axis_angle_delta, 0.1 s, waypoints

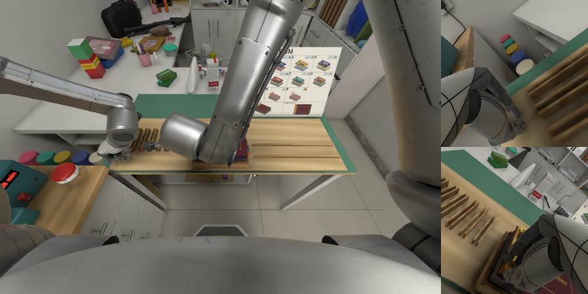R 416 86 112, 0 0 -100, 100 -2 0, 7, tips 17 39 134, 26 62 135, 7 62 135, -11 46 60. L 431 386 24, 0 0 -100, 0 -100 0, 0, tips 17 -41 133, 18 -62 134, 7 -47 79, -11 -44 69. Base. Head 0 55. Camera 126 1 538, 57 0 -82, 0 -100 0

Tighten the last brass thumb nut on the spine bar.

right position: 0.0 0.0 0.2; rotation: -0.03 0.03 1.00 2.0; gripper: 0.0; thumb: 0.0 -0.1 0.0; index: -0.1 0.0 0.0; middle: 0.0 -0.1 0.0; ring: 0.0 -0.1 0.1
left position: 0.0 0.0 -0.6; rotation: 0.81 -0.13 -0.57 0.2; gripper: 0.4; thumb: 0.0 0.3 0.1; index: -0.1 -0.4 0.1; middle: 0.0 0.0 0.0; ring: 0.0 0.0 -0.1
base: 0.0 0.0 0.0
head: -0.3 -0.6
